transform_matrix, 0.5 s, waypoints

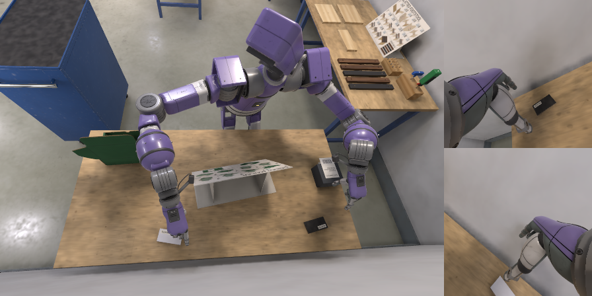R 544 -464 249, 18 5 -98, 98 0 18, 60, tips 15 -4 124, 15 98 126, 6 44 74, -10 40 66. L 575 178 244, 9 0 -100, -99 5 -9, 60, tips 15 4 124, 15 -98 125, 6 -44 74, -10 -40 66. Base. Camera 625 -408 1039, -41 18 -89, 25 97 8
right matrix: -0.013 0.983 0.182 0.544 0.999 0.004 0.047 -0.464 0.045 0.183 -0.982 0.249; gripper: 0.060; thumb: 0.015 -0.004 0.124; index: 0.015 0.098 0.126; middle: 0.006 0.044 0.074; ring: -0.010 0.040 0.066
left matrix: -0.052 -0.995 0.091 0.575 -0.999 0.052 -0.003 0.178 -0.001 -0.091 -0.996 0.244; gripper: 0.060; thumb: 0.015 0.004 0.124; index: 0.015 -0.098 0.125; middle: 0.006 -0.044 0.074; ring: -0.010 -0.040 0.066
base: 0.000 0.000 0.000

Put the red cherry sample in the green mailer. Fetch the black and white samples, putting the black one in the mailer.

right matrix: 0.381 0.924 0.035 0.538 0.920 -0.382 0.081 -0.549 0.088 0.002 -0.996 0.070; gripper: 0.059; ring: -0.010 0.040 0.065
left matrix: -0.009 -1.000 0.001 0.663 -1.000 0.009 0.000 0.154 0.000 -0.001 -1.000 0.071; thumb: 0.015 0.003 0.124
